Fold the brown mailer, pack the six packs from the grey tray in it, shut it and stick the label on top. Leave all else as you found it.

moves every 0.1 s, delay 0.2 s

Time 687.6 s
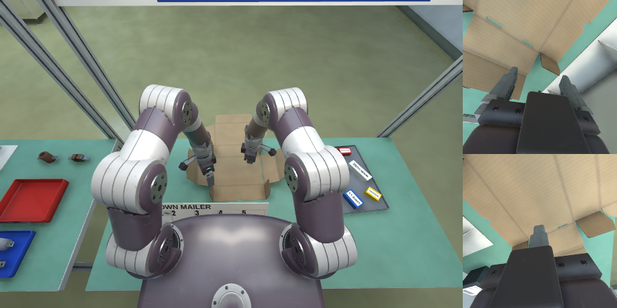C558 R521698358500600499519501598000e529578327 L473691336501599485537485408089e465569318 E500558

R491531499501487500500 L506515486499514497500
R495525499500493500500 L503522492500507499500
R498519499501497501500 L501530496
R500514499 L500532497
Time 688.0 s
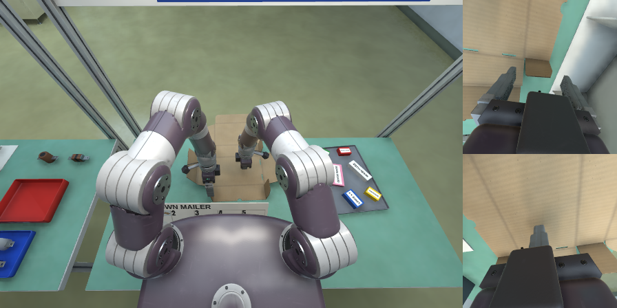C558 R515713358501600499495501600000e524590329 L476698329501598482506482402095e469574318 E500558

R500511499 L500530496
R500508499500501500500 L500520497
R500506499 L500508501
L500500506
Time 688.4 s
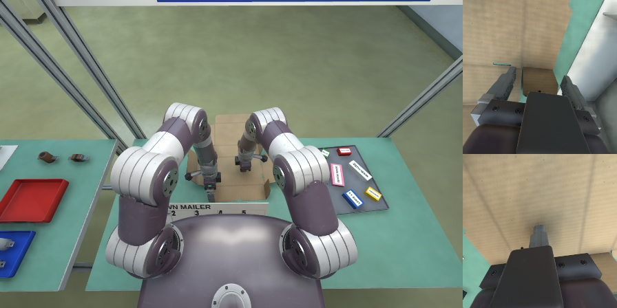C558 R515718357500600500494500600000e523597330 L476710328500598481506481402095e471586322 E500558

L500495511
L499488514
L499481516500500500495
L500477520502500500500
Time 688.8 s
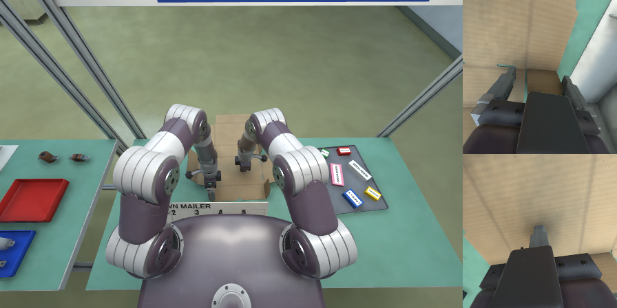C558 R515719358500600500494500600000e523598331 L476711331501598482506482402095e471588324 E500558

L500477525505500500492
L500481528507500500500
L500485529508500500490
L499490527507500500500
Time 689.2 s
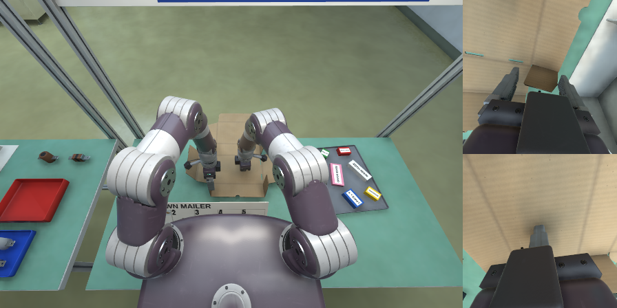C558 R515719359500600500494500600000e523598332 L476702340501599485506485401082e469581324 E500558

L499495525507500501493
L500500523506500501500
L500502521505500500495
L499504517503500500500
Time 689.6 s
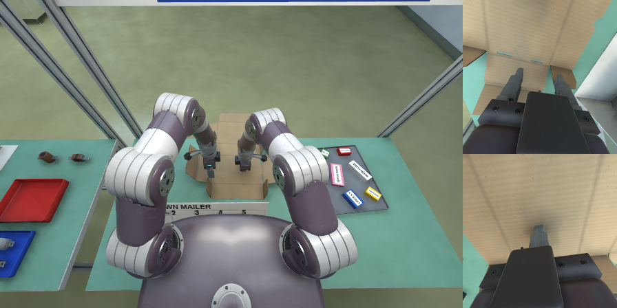C558 R515719359500600500494500600000e523598331 L476699352500600496506496400066e468579323 E500558

L500505512502500500492
L500505506
L500505502500500500491
L500505499
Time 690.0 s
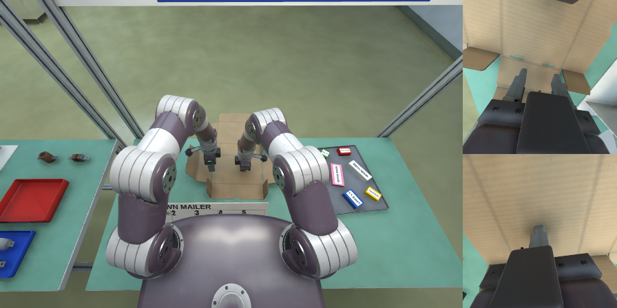C558 R515719358500600500494500600000e523598331 L475701358500600499506499400053e468582325 E500558

L500503499
L500502499
hold
hold
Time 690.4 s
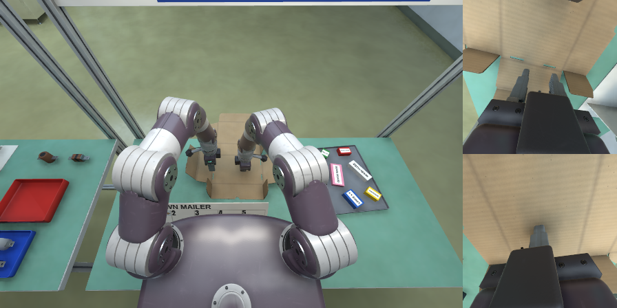C558 R515719359500600500494500600000e523598331 L475703359500600499506499400044e468584326 E500558

hold
hold
hold
L501499500
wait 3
R497498499499504500514 L498489500500502500515
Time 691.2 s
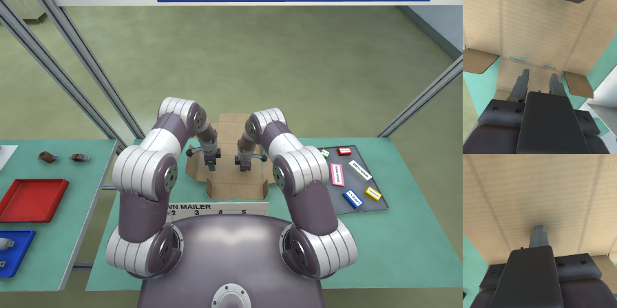C558 R515719359500600500494500600000e523598331 L475703359500600499506499400044e468584326 E500558

R495491500499508500538 L496479501498505500528
R495491501500506500500 L496478499497505500500
R498495500500502500528 L495484494497504500508
R500498500 L495491481496503500500
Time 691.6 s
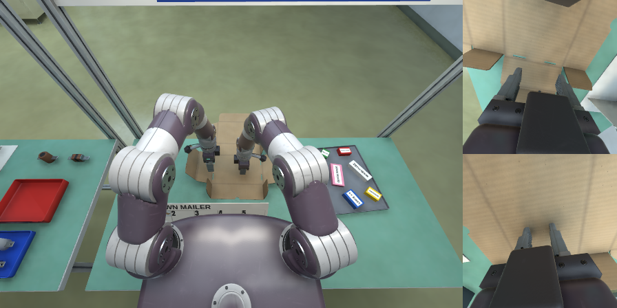C558 R514717358500600499501501600038e523596330 L474698359500600497502497400072e467581325 E500558

R501499500500500500520 L496498465495501500508
R501500499 L498501453495500501500
R500501499 L498501449496500501506
R500503498 L498503460497500500500
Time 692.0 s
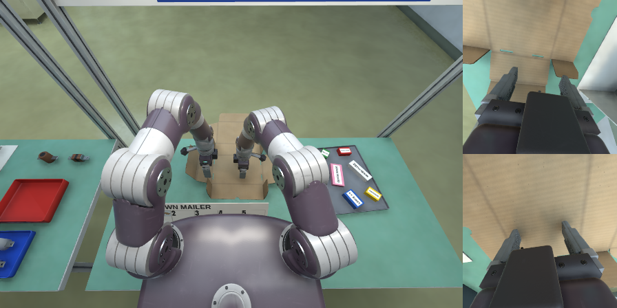C558 R513716359500600499502501600086e522596330 L473695348500600491498491400088e466576322 E500558

R500506499 L499508475
R500508500 L500520487498500500500
R500508500 L500531494
R500507500 L500533496
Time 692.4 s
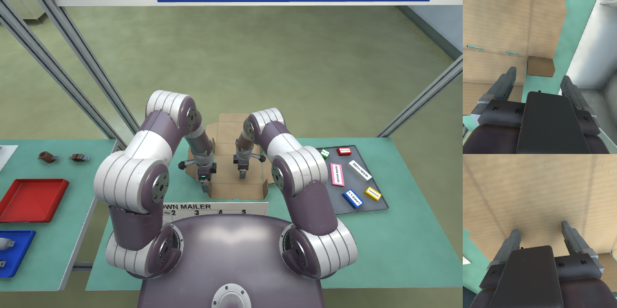C558 R513719359500600499502501600086e522598331 L472698334500599488498488401094e467574319 E500558

R500509500 L500530497
L500519499
L500506504
L500498509
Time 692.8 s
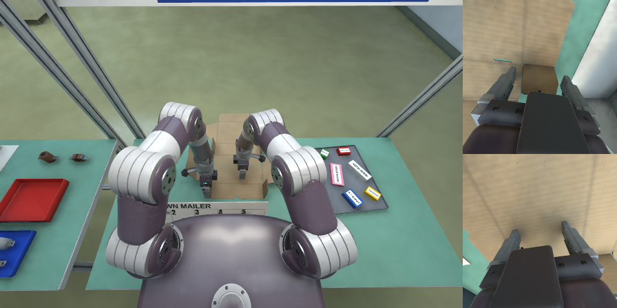C558 R513719360500600499502501600086e522599332 L472712333499599486498486401094e468586325 E500558

L500494512
L501487514
L502480517501500500495
L503479521
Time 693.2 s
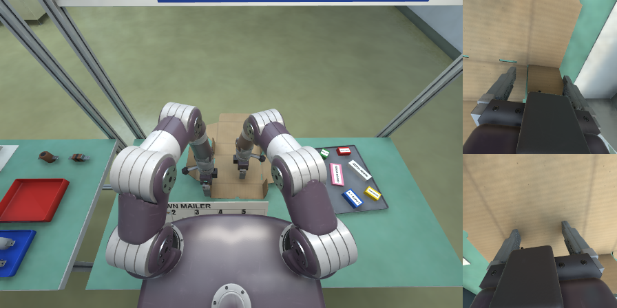C558 R513719360500600499502501600086e522599332 L472710337499599487499487401094e468587326 E500558

L504480527502500500491
L504483532504500500500
L504488533506500499490
L503494532507500499500
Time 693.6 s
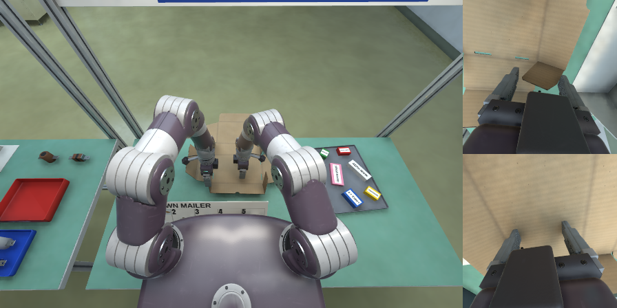C558 R513719360500600499502501600086e522599333 L473701345499599487498487401083e467581325 E500558

L503498530507500500492
L503502527506500500500
L502505524505500500495
L501506519504500500500
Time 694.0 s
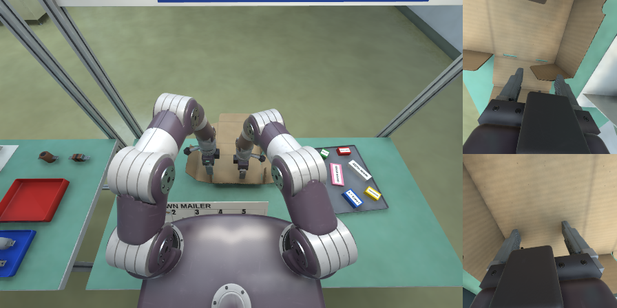C558 R513719360500600499502501600086e522599332 L475698356500600495498495400067e467580326 E500558

L501506514502500500491
L500506509
L500507504501500500491
L500507501
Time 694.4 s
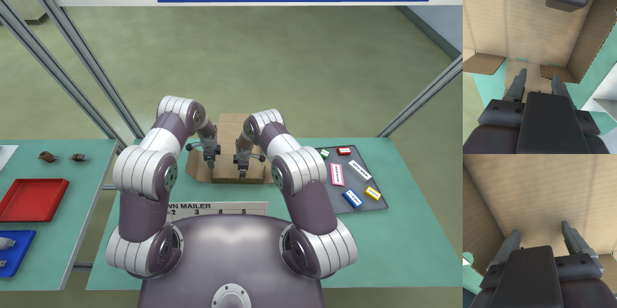C558 R513719360500600499502501600086e522599332 L475700363500600498498498400053e467584328 E500558

L500507500
hold
hold
R490502500500500500492
R481495500500500500484
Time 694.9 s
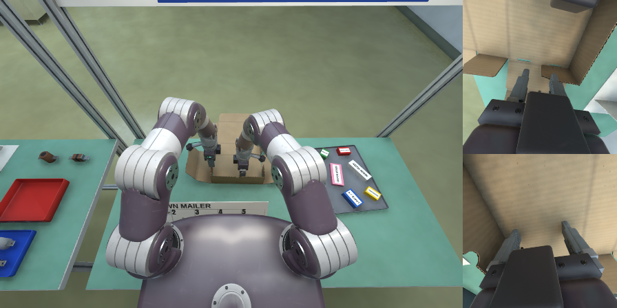C558 R513719360500600499502501600086e522599332 L475702364500600499498499400044e467586329 E500558

R481483499
R487470498501500500490
R494461495
R499456492500500501495
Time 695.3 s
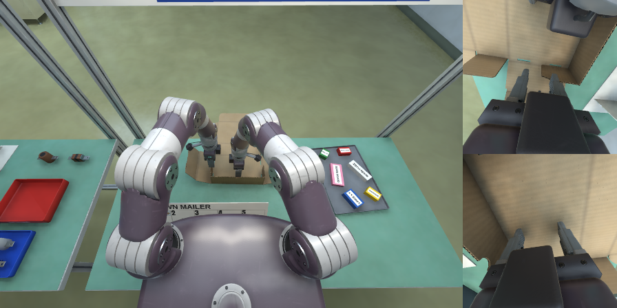C558 R508716359501600499502501600070e519596329 L475702363499600497498497400045e467585327 E500558

R501462487
R501472480
R500482468
R499490459
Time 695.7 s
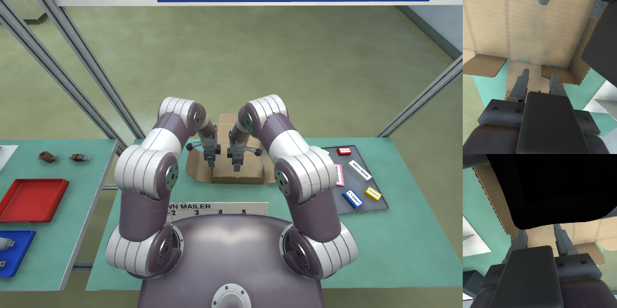C558 R506699356499600500502500600056e519580325 L475702363500600498498498400045e467585328 E500558

R499502465
R499515477499500500503
R500528488
R500537495499500500486
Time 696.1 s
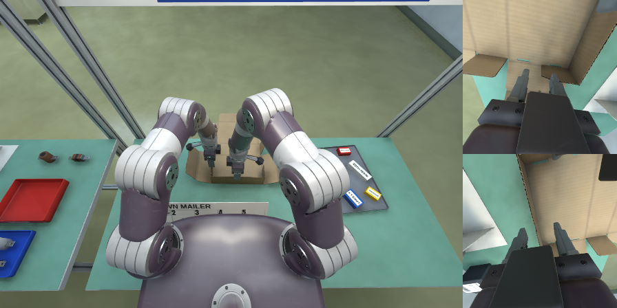C558 R506695342500600500502500600056e517572319 L475702364500600498498498400044e467585328 E500558

R500537499
R500533499500500500465
R500524500501500500500
R500517501501500500497
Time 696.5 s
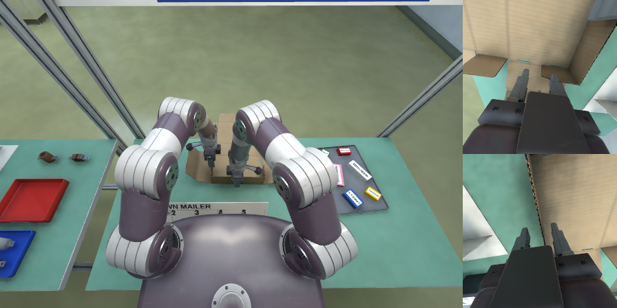C558 R506709338500600499502501600045e514585322 L475702363500600498498498400045e467585328 E500558

R500513502
R501511501500500500496
R501509501
R500509500
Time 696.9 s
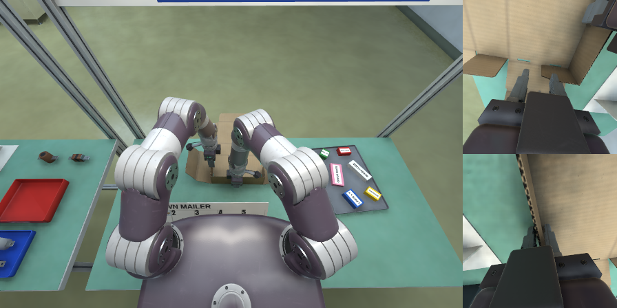C558 R506718339500600499502501600020e513593324 L475702363500600498498498400045e467585328 E500558

R500509500
hold
hold
L499501499
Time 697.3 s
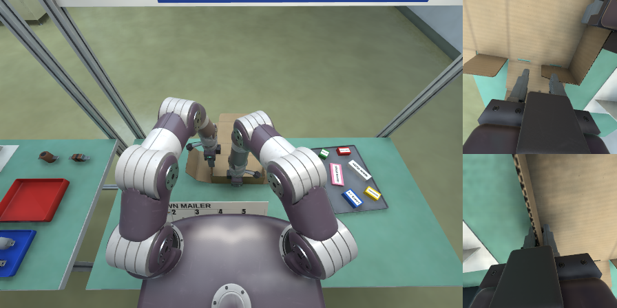C558 R506719340500600500502500600016e513594325 L475702364500600499498499400044e467586329 E500558

L499495499501500500512
R500509500 L499487499
L499480499500500500523
L499479501
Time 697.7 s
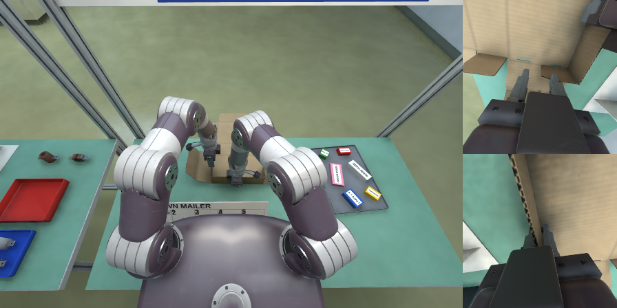C558 R506719340500600500502500600015e513594325 L475701364500600499498499400049e467584328 E500558

L499483505500500500509
L499491523501500500500
L500499541502500500507
L501504551502500500500
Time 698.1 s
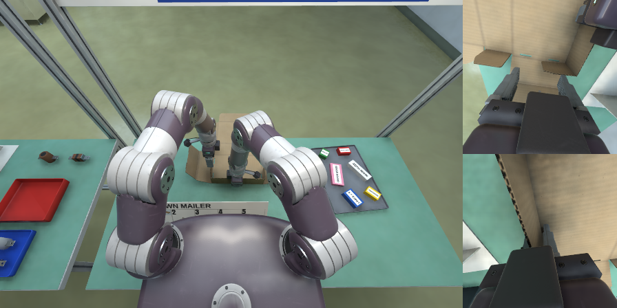C558 R506719340500600500502500600016e513594325 L474692364500600500498500400080e466578326 E500558

L500506552503500500507
L500509545
L500513534503500500500
L501523520
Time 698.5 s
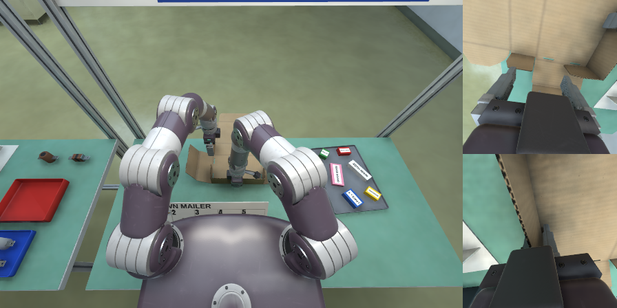C558 R506719340500600500502500600016e513594325 L474693384500600502498502400094e465588332 E500558

L501532508
L500535504
L500532504502500499500
L500521501
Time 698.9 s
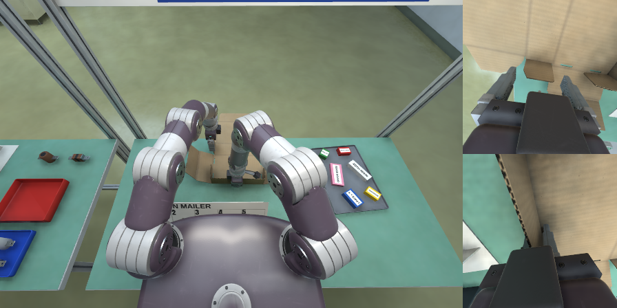C558 R506719340500600500502500600016e513594325 L474702393499600504498504400094e465603336 E500558

L500507498500500500500
L500498493498500500500
L501493489497500500500
L500486487496500500500
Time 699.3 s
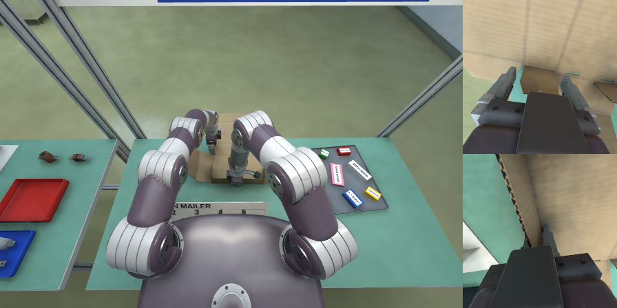C558 R506719340500600500502500600016e513594325 L474711393500600505499505400094e465611337 E500558

L500480485496500500495
L500479479494500501500
L501480474493500501491
L501486470494500500500
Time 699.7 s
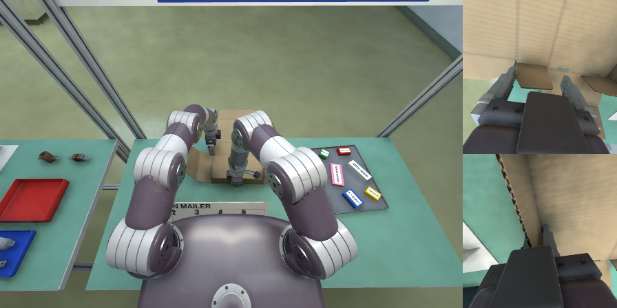C558 R506719340500600500502500600016e513594325 L474706389500600501498501400095e465603336 E500558

L501492469496500500490
L500498468
L500502470497500500492
L500506473
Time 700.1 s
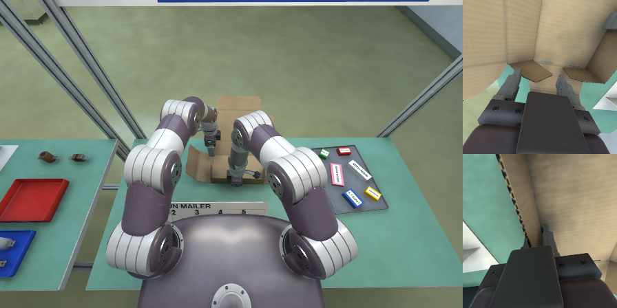C558 R506719340500600500502500600016e513594325 L475697378500600497499497400074e466590332 E500558

L500508477498500500495
L500509482500500500500
L500509487503500500492
L500509493
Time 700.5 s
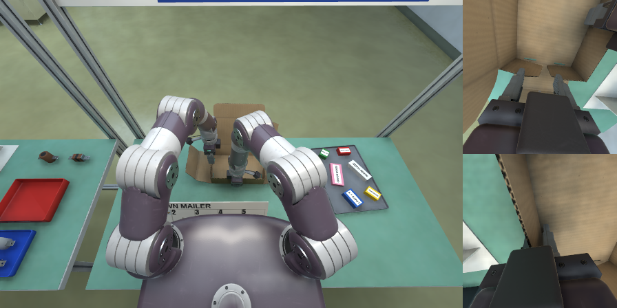C558 R506719340500600500502500600016e513594325 L475698368500600496498496400061e467585329 E500558

L500509497500500500491
L499509498
L499509500
hold
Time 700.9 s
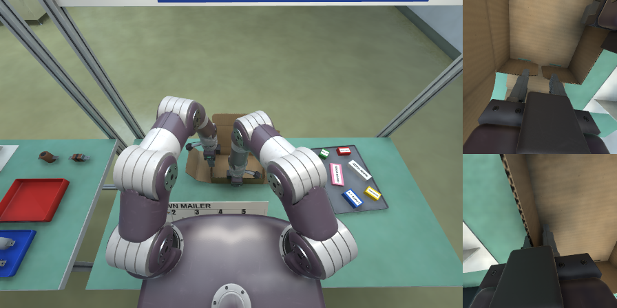C558 R506719340500600500502500600016e513594325 L475701364500600500498500400044e467584328 E500558

hold
R500503499499500500511
R500495498499500500514 L500509500
R501480501
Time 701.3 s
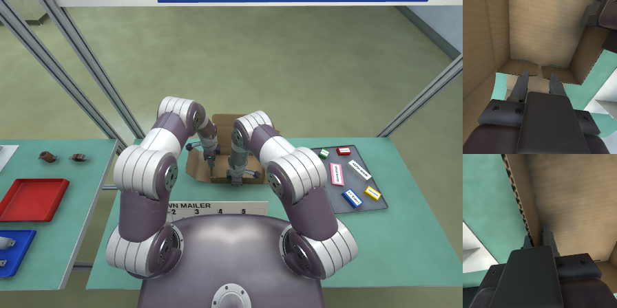C558 R506719340500600500502500600016e513594325 L475701364500600500498500400044e467585329 E500558

R503464499
R504450499
R507444501500501500497
R517455505499503500507
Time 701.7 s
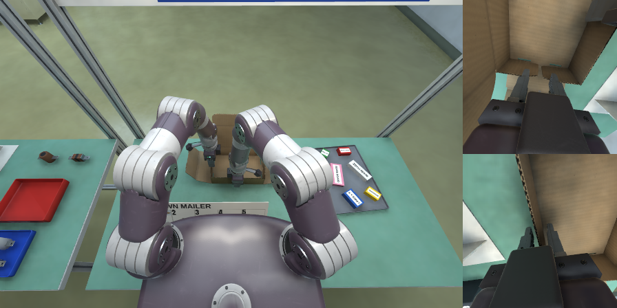C558 R506710339500600500502500600030e514586323 L475701364500600500498500400043e467584328 E500558

R529471510499507500497
R544483519499513499500
R556489525499519499495
R562491527499524499500e543495513 Le500507501
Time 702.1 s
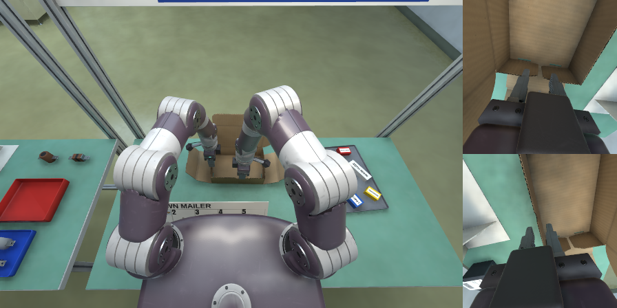C558 R514691341499600500507500600025e523569319 L475701364500600500498500400043e467584328 E500558

R562491524500528499491
R559489517500533499500
R555488508500536499495
R551488502500538499500 L499509499
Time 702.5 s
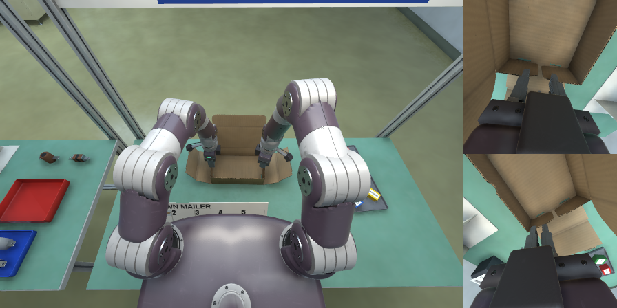C558 R538688352499600500540501592011e541567323 L475702364500600500499500400043e467586328 E500558

R546491497500539500495
R544497496499539502500
R543504497498537505500
R539512499497533508500
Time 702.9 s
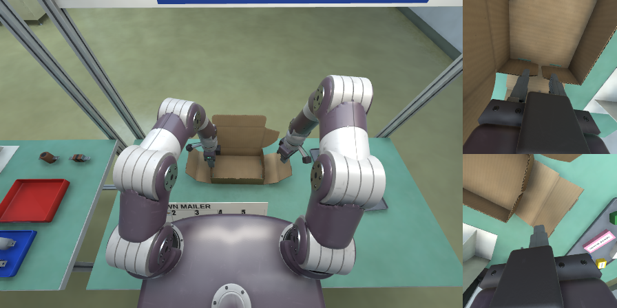C558 R560684353498600500583501556000e556565321 L475702364500600500499500400043e467585328 E500558

R533516499498529509500
R519511500499517505500
hold
hold
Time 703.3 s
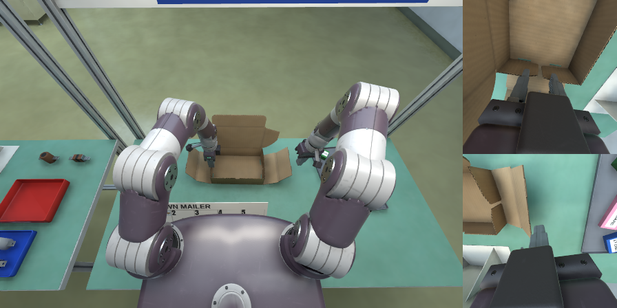C558 R575687352488599499598512513000e571570321 L475702364500600500499500400043e467585328 E500558

hold
hold
R499500500500500500500
R498508500500502501500
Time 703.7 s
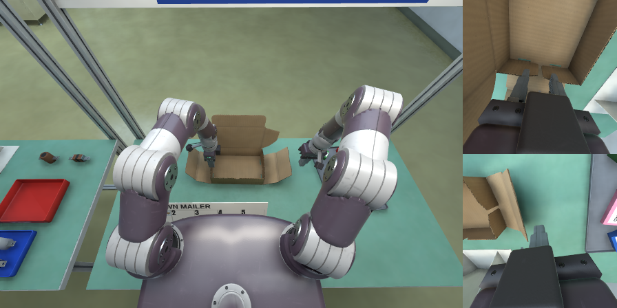C558 R579689352486599500599514504000e573571321 L475702364500600500499500400043e467585328 E500558

R495522500500504503500
R491531501499504505500
R488532501500502505500
R484524501500501504514
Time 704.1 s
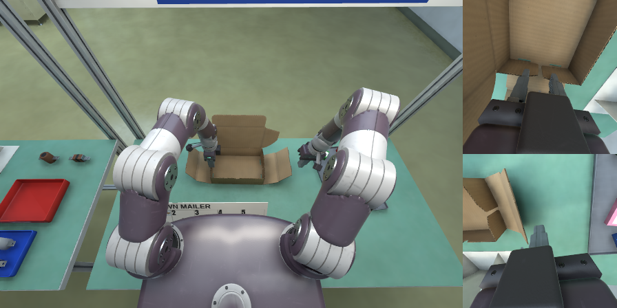C558 R578692352484599500599516502000e574575323 L475702364500600500499500400043e467585328 E500558

R480514500500501503508
R478502501501500501505
R478493501501500500500
R480488500500500500515
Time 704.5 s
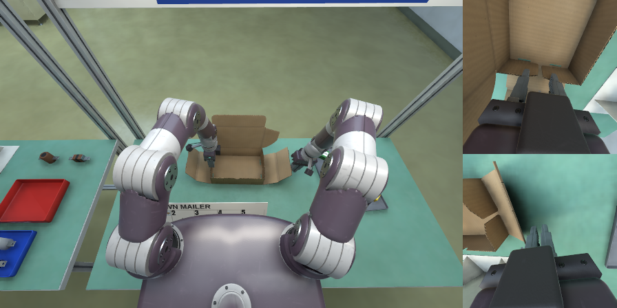C558 R571704352477597500597523498006e573585326 L475702364500600500499500400043e466585327 E500558

R486485501500500499500
R485483501500500497524
R479481501500500497500
R472482501500500497517
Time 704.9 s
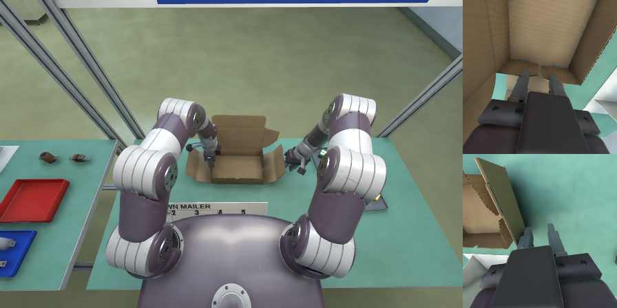C558 R564700352478598501598522498032e567580326 L475702364500600500499500400043e467585328 E500558

R466486501499500496500
R465492501499500495508
R469498501500500495500
R473502501500500496500
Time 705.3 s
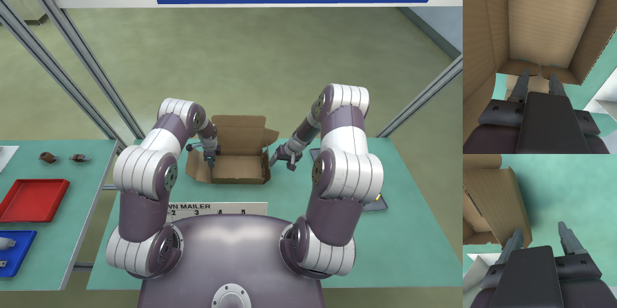C558 R555693353483599501599517498073e557572325 L475702364500600499498499400043e467586328 E500558

R477507501
R480511501
R481515501500500500500
R483518501
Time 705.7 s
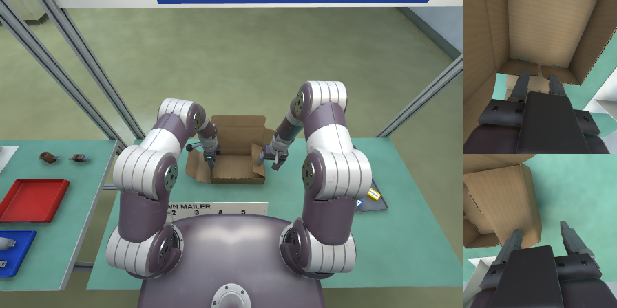C558 R541693353491600500600509498081e546572327 L475702364500600499498499400043e467585328 E500558

R487519500
R492514500500499501482
R496506500
R498501501500500502464
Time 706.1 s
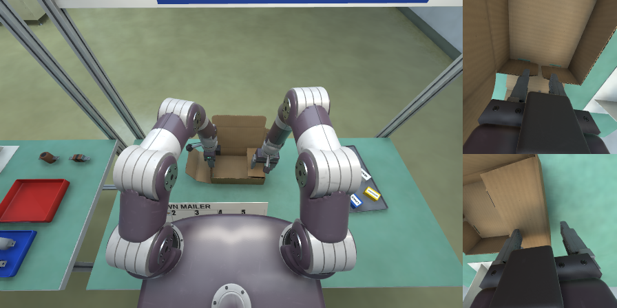C558 R535701353491600500600509498081e541578329 L475702364500600499498499400043e467585328 E500558

R499500500500500502500
R499500500500500502494
hold
hold
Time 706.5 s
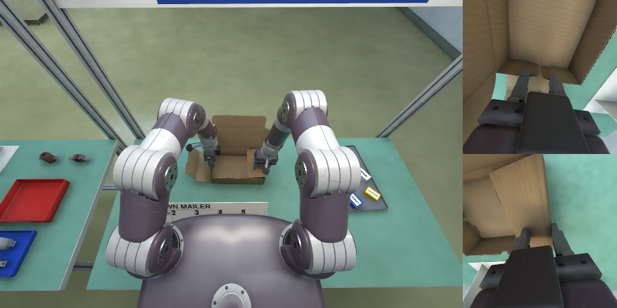C558 R534702353488599500599512498046e541580329 L475702364500600499498499400043e467585328 E500558

hold
R498500500
R499502500
R500503500
R499505500
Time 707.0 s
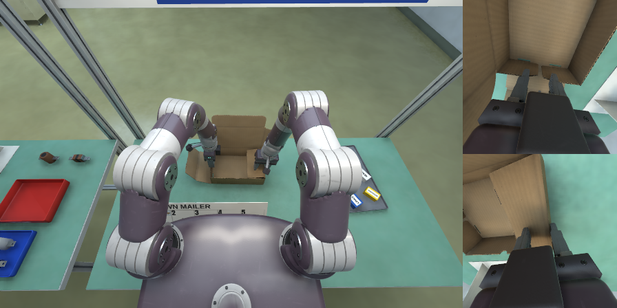C558 R534702353488599500599512498042e542580329 L475702364500600499499499400043e467585328 E500558

R499506500
R499507500
R498507500
R498507500
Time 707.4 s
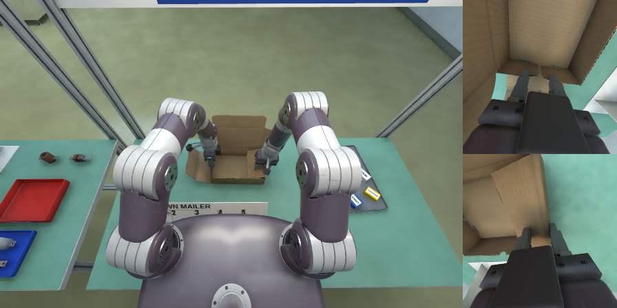C558 R534703353487599500599513498041e542581329 L475702364500600500498500400043e467586328 E500558

R498507501
R498507501
R498507501500500499500
R498507501500500498500
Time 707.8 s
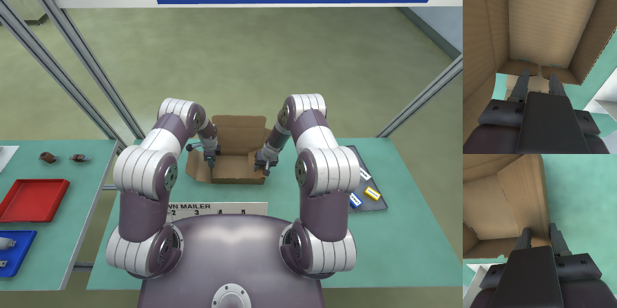C558 R534706353488599500599512498041e542583330 L475702364500600500498500400043e467586328 E500558

R497508501500500497500
R498508500500500497500
R498507500500500497500
R498507501500500497500
